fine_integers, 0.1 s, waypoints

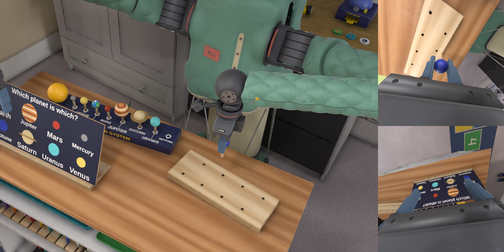R 816 -350 303, 0 0 -100, 0 -100 0, 110. L 510 162 139, 0 0 -100, -99 -12 0, 28. Camera 1276 412 985, -65 -30 -70, -47 88 5
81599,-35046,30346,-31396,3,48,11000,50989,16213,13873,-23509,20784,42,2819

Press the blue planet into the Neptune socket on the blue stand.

81560,-35052,30387,-31402,6,24,11000,48981,5854,13949,-23637,20735,77,8
